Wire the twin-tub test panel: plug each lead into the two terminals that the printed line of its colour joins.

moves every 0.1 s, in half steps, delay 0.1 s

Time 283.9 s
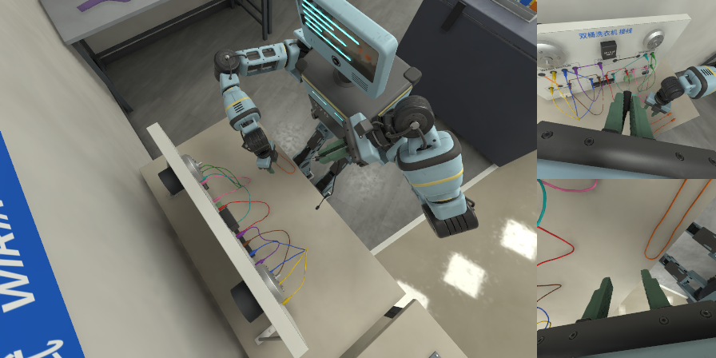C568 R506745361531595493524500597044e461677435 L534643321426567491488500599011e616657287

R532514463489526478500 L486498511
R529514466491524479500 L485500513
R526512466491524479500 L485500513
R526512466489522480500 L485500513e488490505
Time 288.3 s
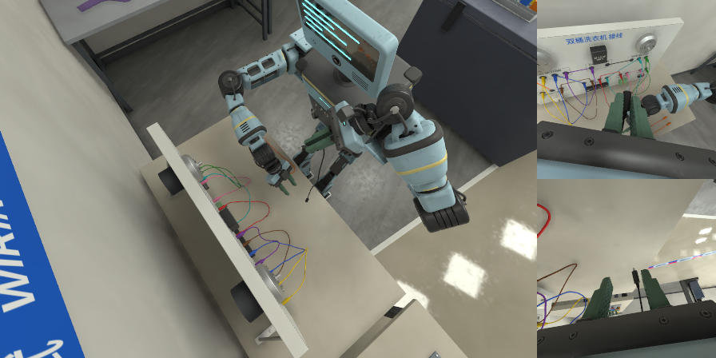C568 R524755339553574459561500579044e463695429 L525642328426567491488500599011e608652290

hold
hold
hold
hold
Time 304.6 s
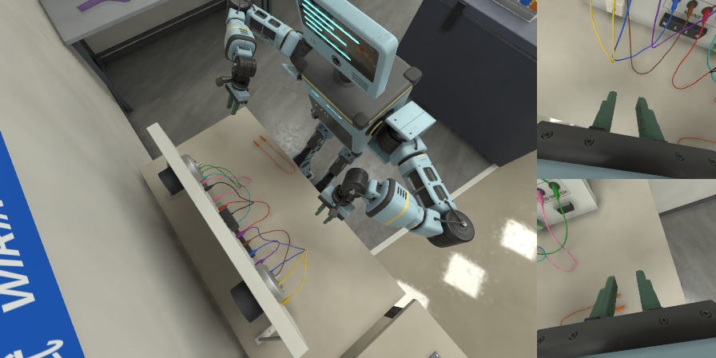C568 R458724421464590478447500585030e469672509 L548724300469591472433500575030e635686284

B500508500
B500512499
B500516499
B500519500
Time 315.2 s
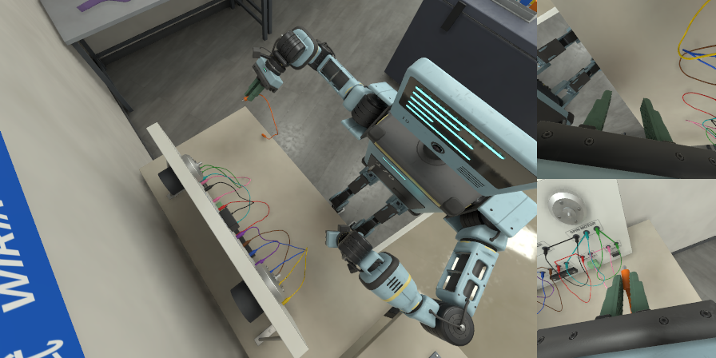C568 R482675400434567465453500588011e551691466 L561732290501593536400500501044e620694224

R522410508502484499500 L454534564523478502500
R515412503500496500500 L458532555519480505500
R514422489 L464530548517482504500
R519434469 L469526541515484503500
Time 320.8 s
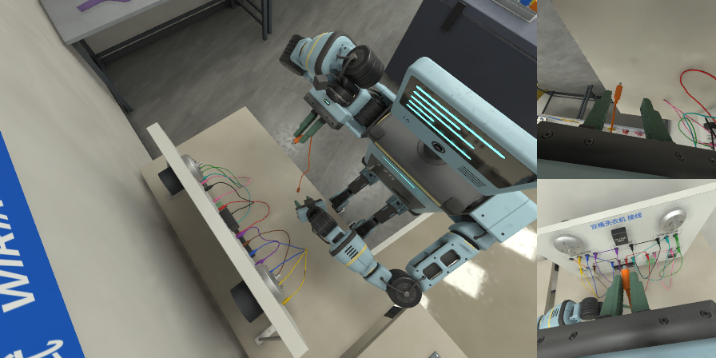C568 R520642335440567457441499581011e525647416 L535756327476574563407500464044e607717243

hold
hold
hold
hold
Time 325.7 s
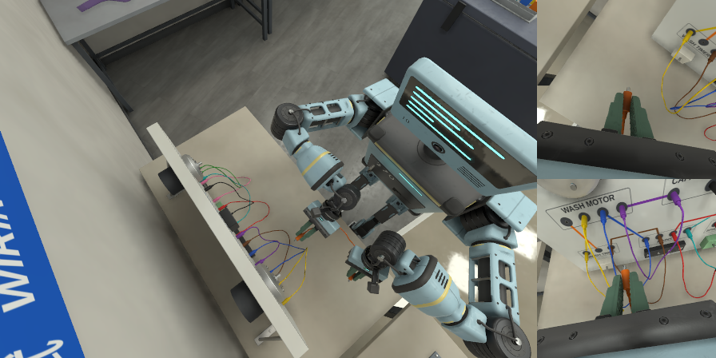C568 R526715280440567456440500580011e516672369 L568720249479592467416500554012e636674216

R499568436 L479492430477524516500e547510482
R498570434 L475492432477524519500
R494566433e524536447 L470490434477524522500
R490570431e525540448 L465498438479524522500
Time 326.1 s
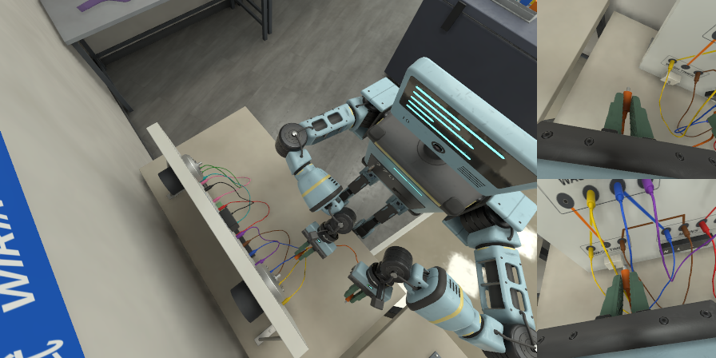C568 R526733264440567456440500580011e521683354 L562718231457579456429500570012e649677211

R483566429e529542450 L458498439481522521500
R474562428e532542453 L454502437486518517500
R466550430e533536458 L452500438490512513500
R464536447e524526470 L459504450495506507500
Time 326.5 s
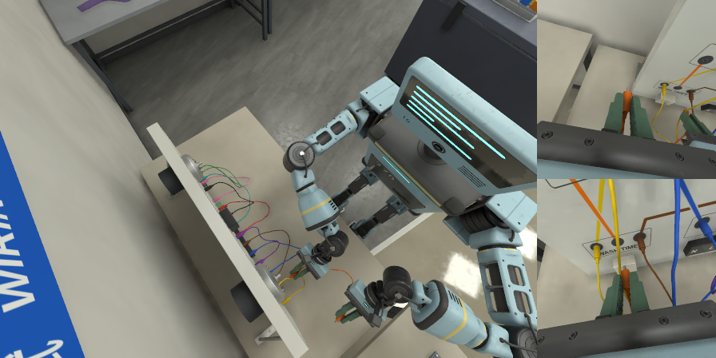C568 R521745250440567456440500580011e526690345 L554718219443569455439501579012e654680210

R468516464 L468500464500502503500
R480504482 L483500483
L495500497
hold
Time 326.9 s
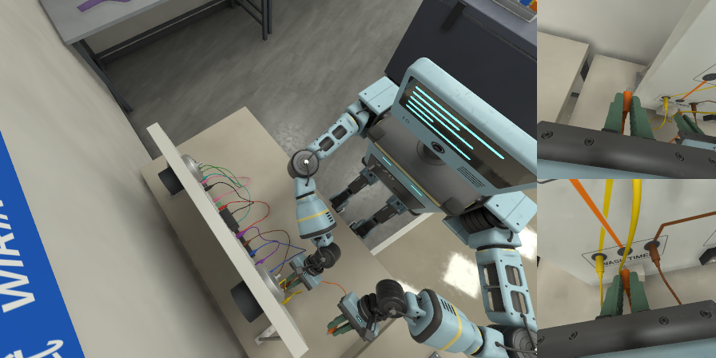C568 R516749243440567455440500580011e530694340 L548718213441567455440500580012e653681210

hold
hold
hold
hold
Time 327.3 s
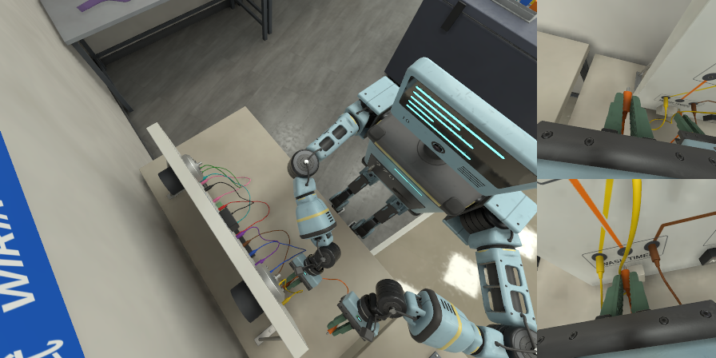C568 R516749243440567455440500580011e530694340 L548718213441567455440500580012e653682210

hold
hold
hold
hold
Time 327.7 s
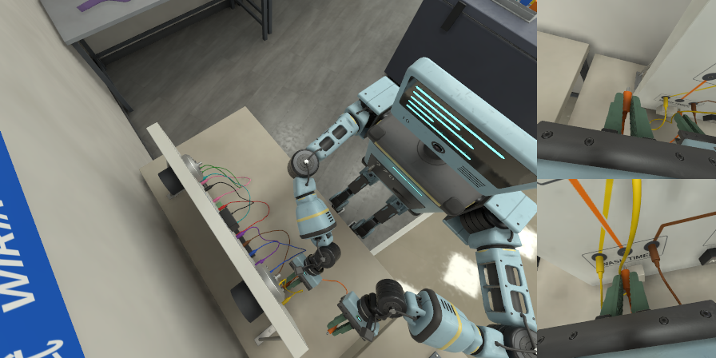C568 R516749243440567455440500580011e530694340 L548718213441567455440500580012e653682210

hold
hold
R482502491
R467504485
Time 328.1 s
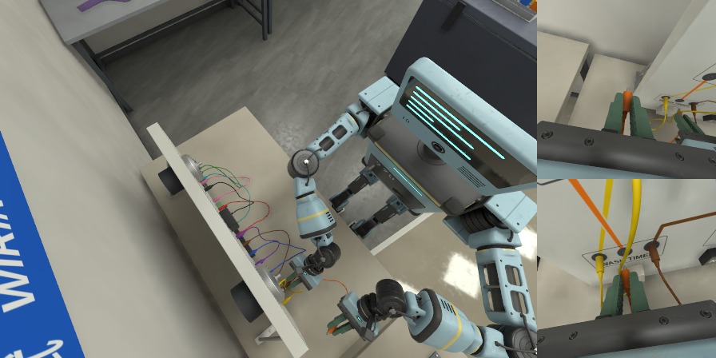C568 R515749243440567455440500580011e530694340 L548718213441567455440500580012e653682210

R472504484
R481502487
R485500489
R487500490
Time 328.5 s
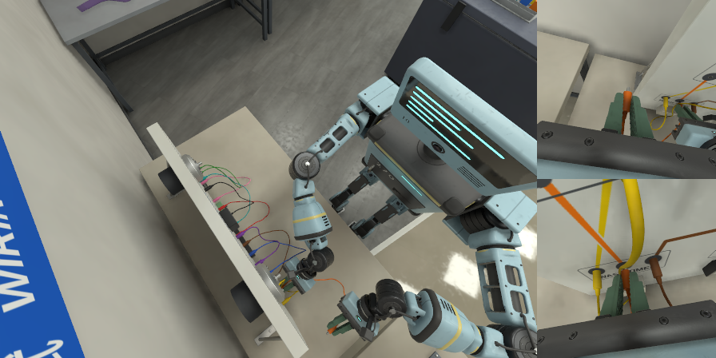C568 R509749240440567456440500580011e531695339 L548718213441567455440500580012e653682210

R483500486 L499500498
R478500482
R480500485
hold
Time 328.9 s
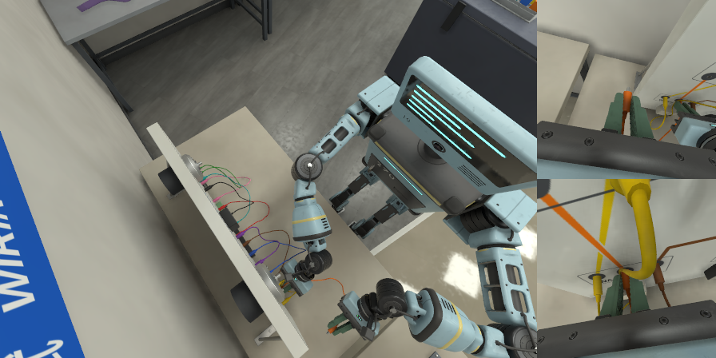C568 R508749239441568457440499580011e533696337 L548718213440567455440500580012e653682210

R483500488
hold
R484500490
R492500494e498494501
R500500500e495492507
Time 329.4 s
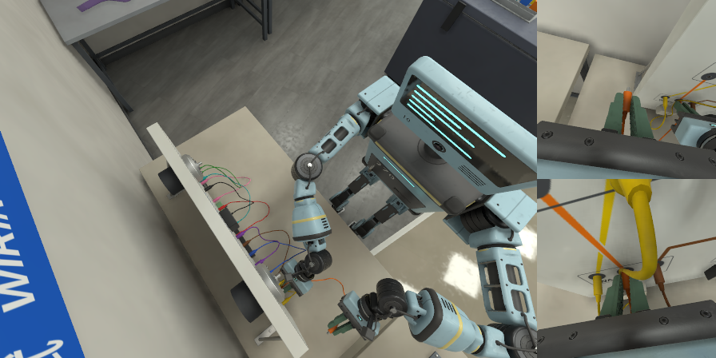C568 R508749239441568456440499580011e533696337 L548718213440567455440500580012e653682210

R501500502
hold
hold
hold
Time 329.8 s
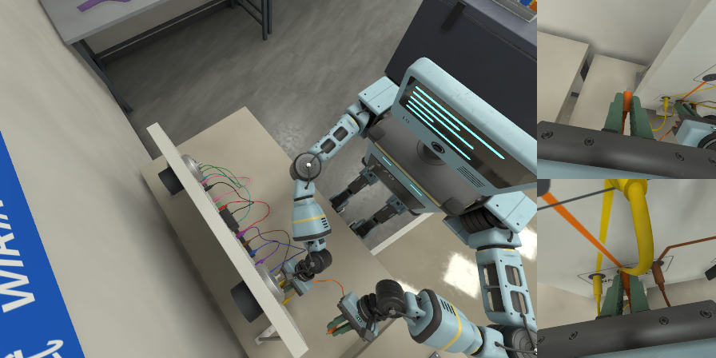C568 R508749239440567455440500580011e532695338 L548718213441567455440500580012e653682210

hold
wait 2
R501500502500500500519
hold
hold
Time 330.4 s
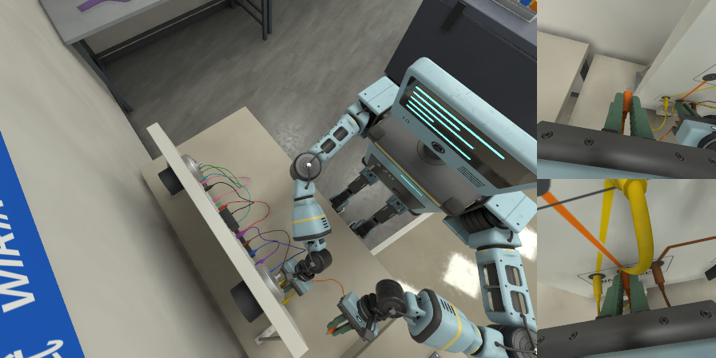C568 R508749239440567455440500580016e532695338 L548718213441567455440500580012e653682210

hold
R501498502 L500500500
R511482514
R524464529
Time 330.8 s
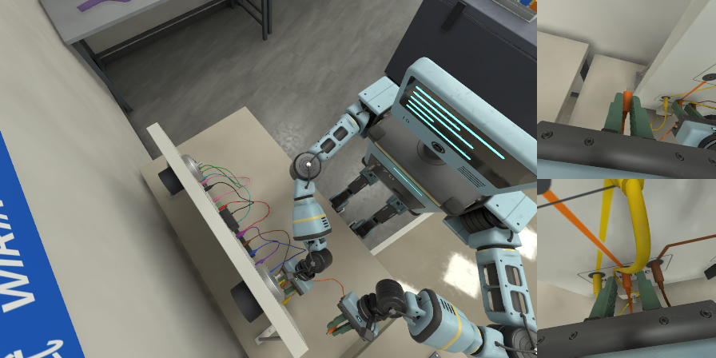C568 R509749240440567455440500580030e532695338 L548718213441567455440500580012e653682210

R532446551500500497500
R533438571503502495500e461450550
R527436584505502493500e462446557
R522442590506502492500 L498500501
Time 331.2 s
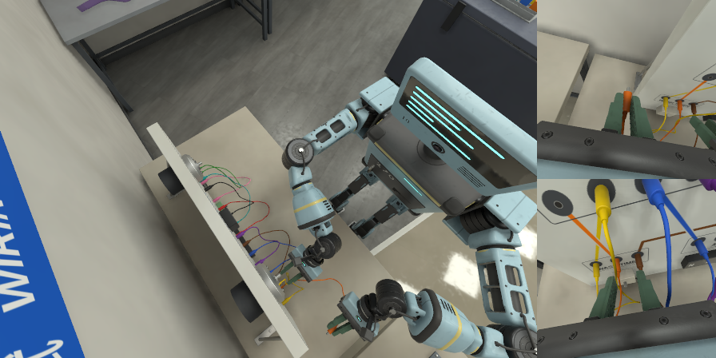C568 R515737252442568456440500580030e525687346 L548718213441567455440500580012e653682210

R516446595508504491500 L497500505
R511452599508504491500 L493502511
R508458602508502491500e472466577 L487500516
R507464606508502491500e474468586 L481498521
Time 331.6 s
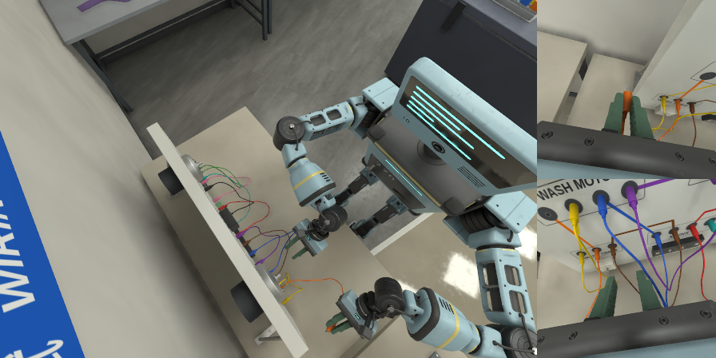C568 R519725273445574461442500581030e517679362 L547718214441567455440500580012e652682210

R503468608508504488500e480476586 L476498527
R499474609508504488500e484484591 L471500534
R496482612510504490500e487486598 L466502538
R494490613510504490500 L462500542
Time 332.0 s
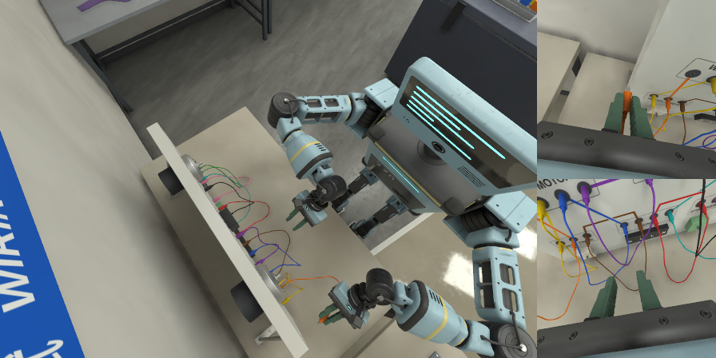C568 R520719297450580466444500583030e513673381 L541718221441567455440500580012e645681212

R493494612508504488500 L457498545
R492500610508504488500 L454500548e441492525
R489508613508504488500 L451500545e440492528
R488516611508504488500 L452500542e446494529
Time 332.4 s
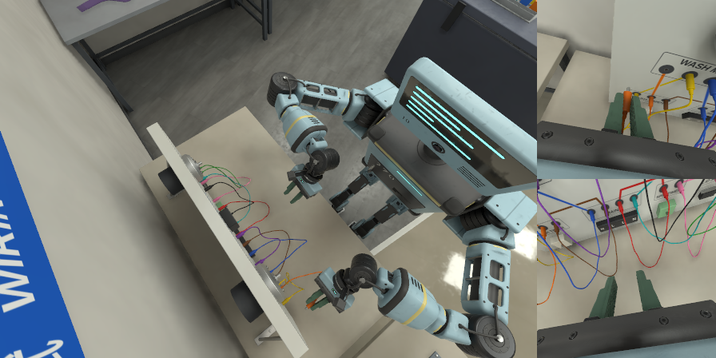C568 R518718321456585472446500584030e512674404 L531718231441567455440500580012e633680217

R487522607508504488500 L455500537
R484524601508504488500 L456500528
R485522580505502491500 L466502515
R485514554 L475498505
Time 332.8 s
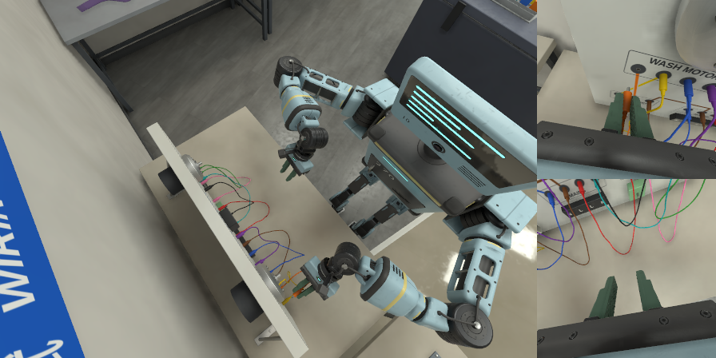C568 R515722344463590478448500586030e519679429 L522718238441567455440500580012e622680223

R490508526 L487498497
R496504508
hold
hold
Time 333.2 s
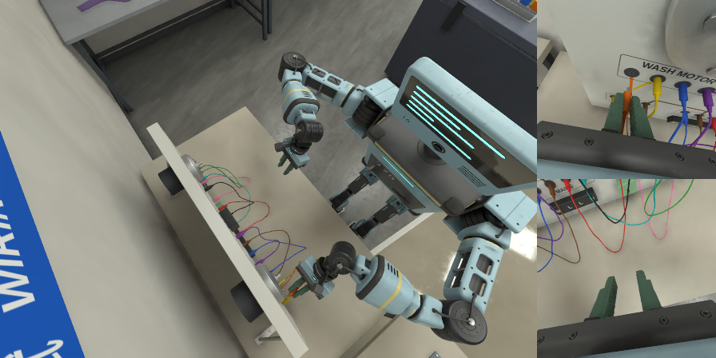C568 R514724349464591478448500586030e523682438 L519718238441567455440500580012e619680225

hold
hold
hold
hold
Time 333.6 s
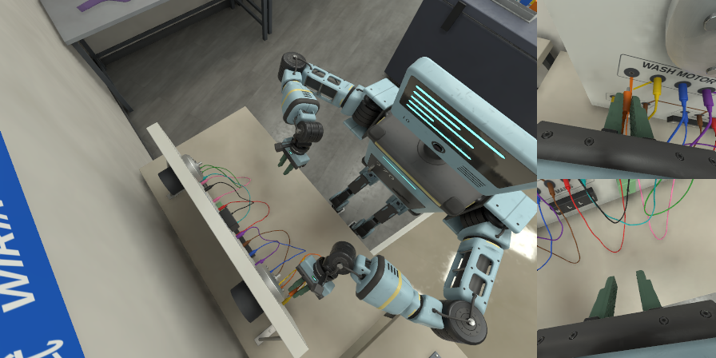C568 R514724350464591478448500586030e523682437 L519718238441567455440500580012e619680225

L485502491
L472502482
L473502483
L481500487
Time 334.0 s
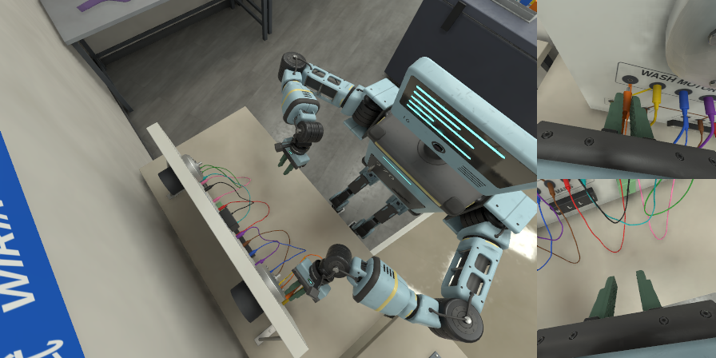C568 R514724350464591478448500586030e523682437 L516718236441567455440500580012e618681226

L485500489
L485500489
L481500487
L479500484
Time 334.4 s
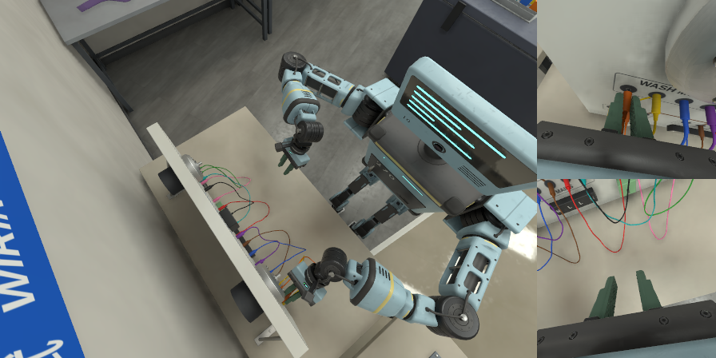C568 R514724350464591478448500586030e523682437 L513718234441567456440500580012e616681227

L479500484
hold
hold
L493500495e502494499
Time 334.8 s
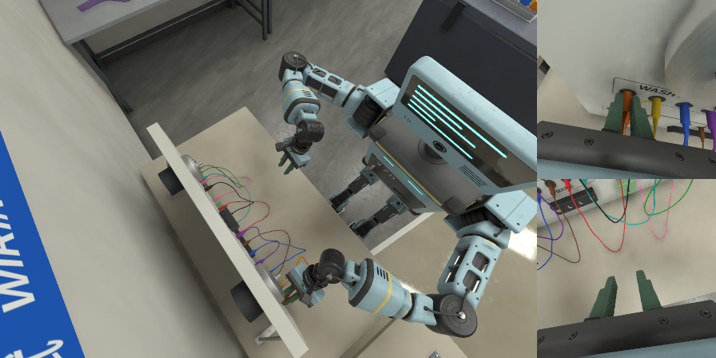C568 R514724350464590478448500586030e523682437 L512718233442568456440500580012e615682228

L500500500
L501500502
L501500502
hold
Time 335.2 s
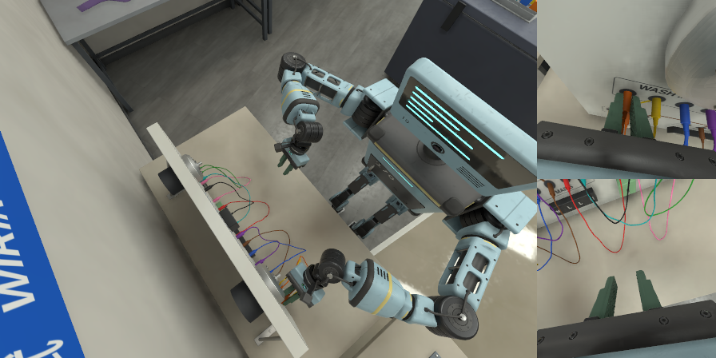C568 R514724349464591478448500586030e523682437 L512718233441567456440500580012e615681227

hold
R500500500500500500520 L501500502500500500518
hold
hold
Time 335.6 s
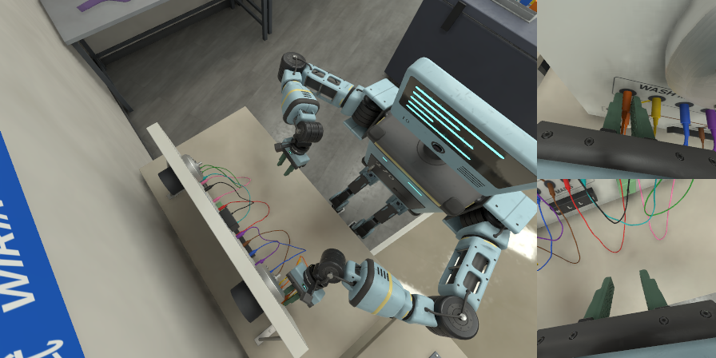C568 R514724349464591478448500586050e523682437 L512718233441567456440500580028e616681227

hold
R500500500500500500520 L503496500
L522482511
L543468521
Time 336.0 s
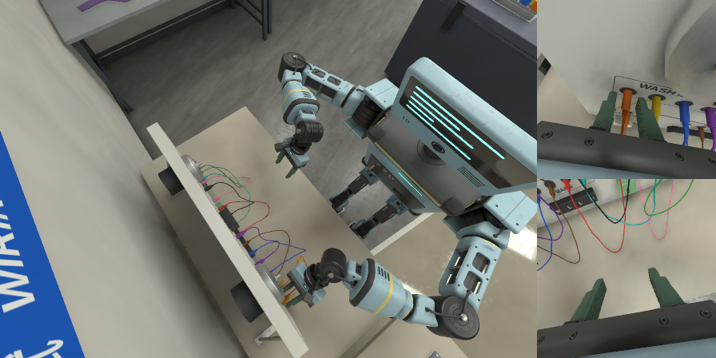C568 R514724349464591478448500586070e523682437 L513718234441567455440500580030e616681227

L571464524502500496500e538474477
L591472523504498492500e551472471
L604482516507498489500e563476466
L609494509510498490520
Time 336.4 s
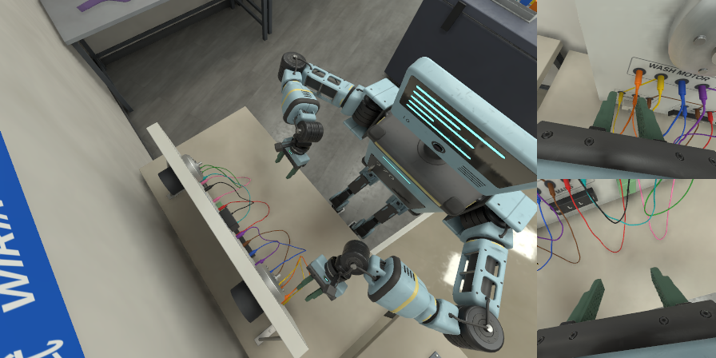C568 R514724350464591478448500586070e523682437 L530711239443570456440500580030e624676222

L609502501510496487500
L608510497510496487532
L609516494510496487500
L610522490511496485500e585506474
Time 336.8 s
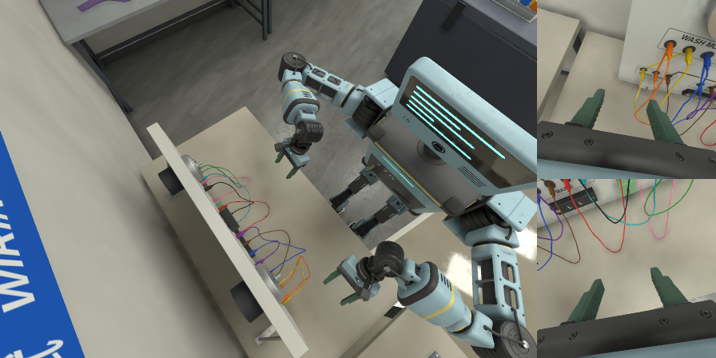C568 R514724350464591478448500586070e523682437 L553711239450577461438500578070e640675215

L608524487511498485500e589508479
L608526484511498485500e591514485
L607528479510496487500e598514490
L605530476510496487500e603516496
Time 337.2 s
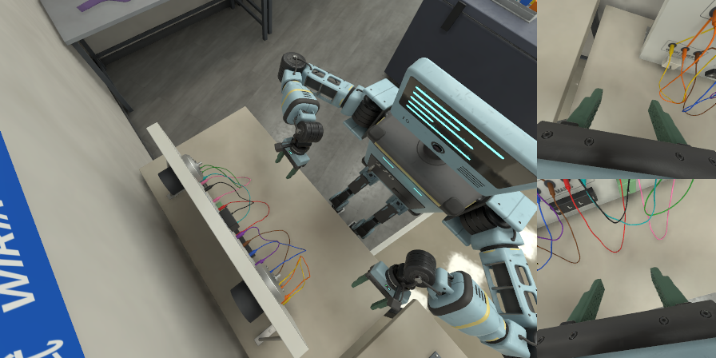C568 R514724349464591478448500586070e523682437 L577716236459584466436500577070e659677210

L601532474511496485500e601520503
L592528474511496488500
L569522474508498491500
L545512479
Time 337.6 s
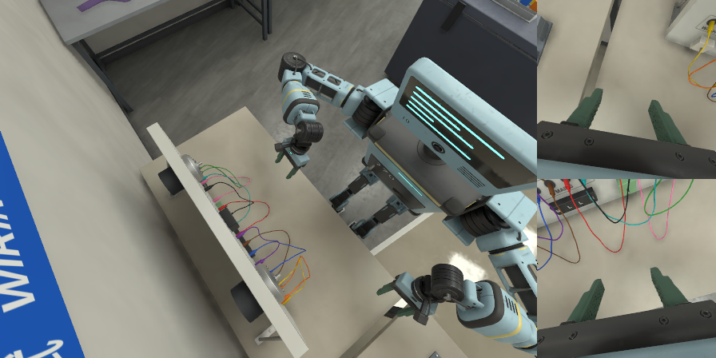C568 R514724349464591478448500586070e523682437 L598722230467590472434500575070e682681210

L521506488
hold
hold
hold
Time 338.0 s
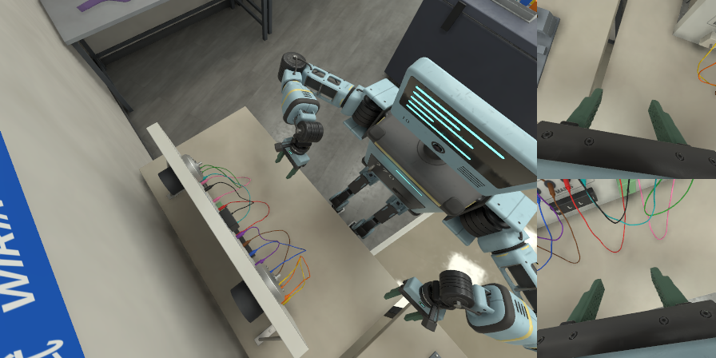C568 R514724350464591478448500586070e523682437 L602723228468591472434500576070e690683212

hold
hold
hold
hold
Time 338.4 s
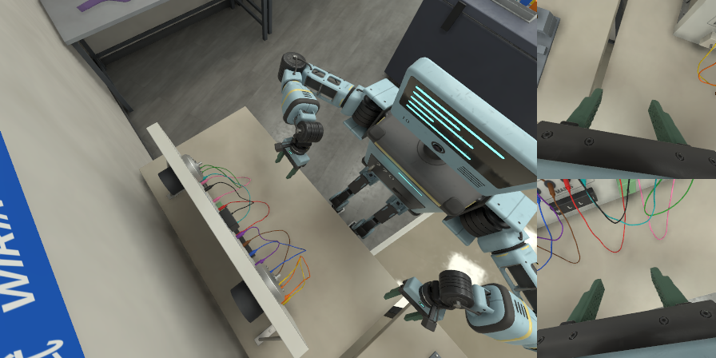C568 R514724349464591478448500586070e523682437 L602723228468591472434500575070e690683211

hold
hold
hold
hold
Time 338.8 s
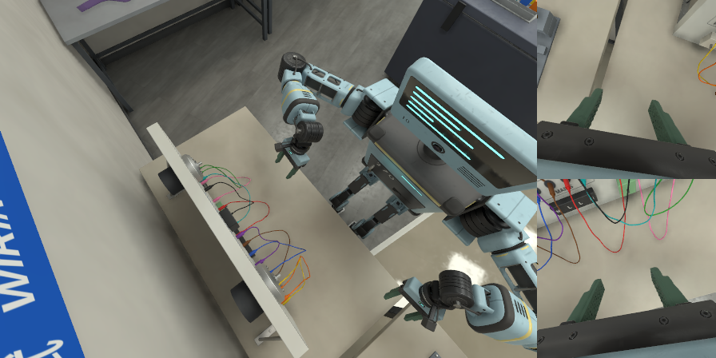C568 R514724349464591478448500586070e523682437 L602723228468591472434500575070e690683211

done
